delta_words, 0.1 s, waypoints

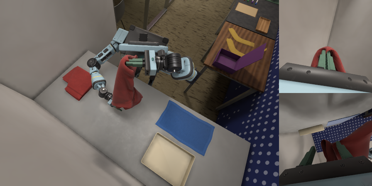R -96 1007 349, 84 17 -51, 52 -1 85, 68. L -31 463 370, -100 0 -3, -3 1 100, 3. Base. Camera 1907, 3 90 43, 100 -4 0

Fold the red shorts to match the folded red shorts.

R up 1 tipaway 0 L near 1 ccw 1 close 3 B500500500
